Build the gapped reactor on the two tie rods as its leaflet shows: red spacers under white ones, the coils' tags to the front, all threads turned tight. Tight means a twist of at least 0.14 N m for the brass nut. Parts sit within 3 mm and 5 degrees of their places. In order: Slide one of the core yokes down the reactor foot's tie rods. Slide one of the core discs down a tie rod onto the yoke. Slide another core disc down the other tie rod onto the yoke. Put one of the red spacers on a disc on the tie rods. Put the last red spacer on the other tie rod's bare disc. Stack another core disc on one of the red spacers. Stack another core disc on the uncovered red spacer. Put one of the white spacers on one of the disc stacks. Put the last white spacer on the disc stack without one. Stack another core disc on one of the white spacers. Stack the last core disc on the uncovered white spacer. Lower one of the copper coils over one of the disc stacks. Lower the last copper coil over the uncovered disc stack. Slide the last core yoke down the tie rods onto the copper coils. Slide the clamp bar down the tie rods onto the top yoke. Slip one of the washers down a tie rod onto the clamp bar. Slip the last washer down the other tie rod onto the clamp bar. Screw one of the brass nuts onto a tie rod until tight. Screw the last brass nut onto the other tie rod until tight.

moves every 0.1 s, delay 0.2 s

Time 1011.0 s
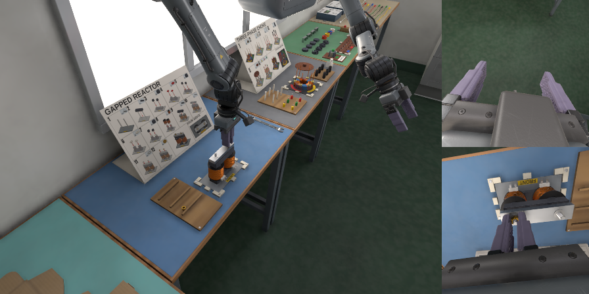C541 R507667447500600500446500416013e471531430 L662649449551571452431500428094e654612563

R500500500500556500500
R500500500501556500500
R500500500501557500500
R500500500500557501500
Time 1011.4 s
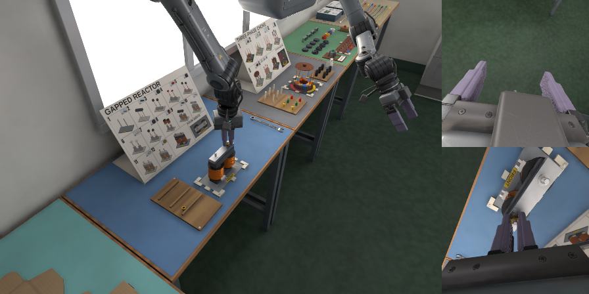C541 R507667447501600500400501498013e470532431 L662649449551571452431500428094e654612563

R500500500500556501500
R500500500500556500500
R500500500500556500500
R500500500500556500500
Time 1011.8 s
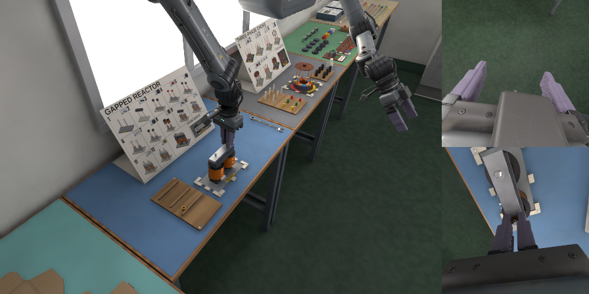C541 R507667447500600500434500575013e469532432 L662649449551571452431501428094e654612563

R500500500500557500500
R500500500501557500500
R500500500501556500500
R500500500500556500500
